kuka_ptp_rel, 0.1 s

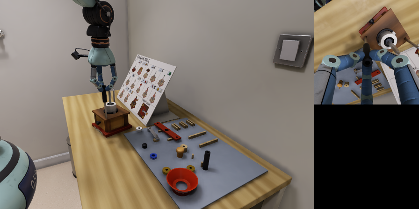R joints -28 13 122 1 41 -7, 347 196 210, -1 5 -100, 84 55 2, 10, tips 0 -12 146, 12 6 147, -11 7 146. Torso joints 317. Base. Camera 210 -494 428, 43 81 -39, 89 -46 3

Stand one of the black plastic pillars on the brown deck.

PTP_REL {A1 0.01, A2 0.30, A3 0.14, A4 0.01, A5 -0.44, A6 -0.02}
GRIP(0.0)
